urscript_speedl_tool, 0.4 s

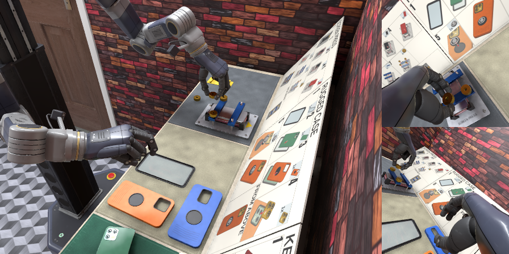R -132 493 468, 51 85 15, 81 -53 24, 37, tips 15 20 125, 24 73 125, 6 73 125, -10 40 66, -21 39 59. L 54 524 762, -1 100 0, -90 0 44, 19, tips 15 -29 124, 23 -62 125, 6 -62 125, -10 -43 56, -22 -42 51. Base. Camera 635, -2 66 75, 100 3 0

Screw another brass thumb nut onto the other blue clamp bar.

speedl(in_tool([0.000, 0.000, 0.000, 0.00, 0.00, 0.00]), a=5) # right
rq_move(156) # right
set_thumb([0.000, 0.000, 0.000]) # right
set_index([0.000, 0.000, 0.000]) # right
set_middle([0.000, 0.000, 0.000]) # right
set_ring([0.000, 0.000, 0.000]) # right
set_little([0.000, 0.000, 0.000]) # right
speedl(in_tool([0.040, -0.098, 0.006, -0.01, 0.00, -1.16]), a=5) # left
rq_move(244) # left
set_thumb([0.000, 0.000, 0.000]) # left
set_index([0.000, 0.000, 0.000]) # left
set_middle([0.000, 0.000, 0.000]) # left
set_ring([0.000, 0.000, 0.000]) # left
set_little([0.000, 0.000, 0.000]) # left
set_base([0.000, 0.000, 0.000])
